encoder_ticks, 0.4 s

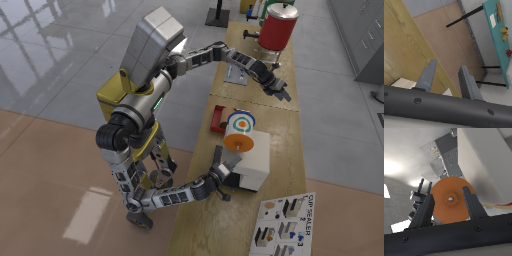R joints 16 17 -12 111 -103 59 57, 479 -41 320, 44 89 -15, -23 -5 -97, 50. L joints 88 58 -74 99 -128 73 101, 604 322 423, 76 14 -64, 59 -57 57, 40. Torso joints 464. Base. Camera 449 -582 1134, -19 61 -77, 93 36 5
2229,2238,1916,3316,870,2714,2698,50,3054,2706,1208,3178,597,2875,3197,40,464,0,0,2048

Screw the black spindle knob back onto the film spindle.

2293,2360,1901,3310,894,2837,2513,50,3054,2706,1207,3178,596,2875,3197,40,464,0,0,2048
